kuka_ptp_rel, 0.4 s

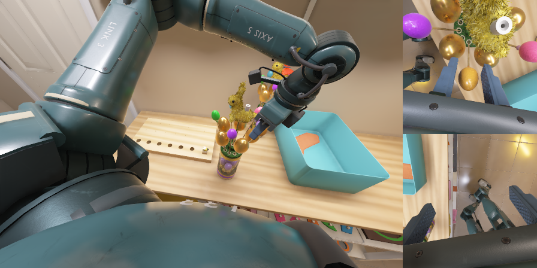R joints 154 56 -133 89 -59 106 -111, 409 -377 484, -1 0 -100, -70 -72 1, 110. L joints 123 18 -112 104 -68 87 -23, 410 84 329, 6 25 -97, 99 -17 2, 35. Torso joints 429. Base. Head 37 46. Camera 94 49 599, 56 42 -72, 60 -80 0

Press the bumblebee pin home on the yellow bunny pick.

R: PTP_REL {A1 -0.12, A2 -0.02, A3 -0.02, A4 0.09, A5 -0.02, A6 -0.15, A7 0.07}
L: PTP_REL {A1 3.66, A2 -0.52, A3 2.04, A4 -2.84, A5 3.84, A6 2.74, A7 -1.63}
L: GRIP(29.4)
SET_torso({t1 1.0})
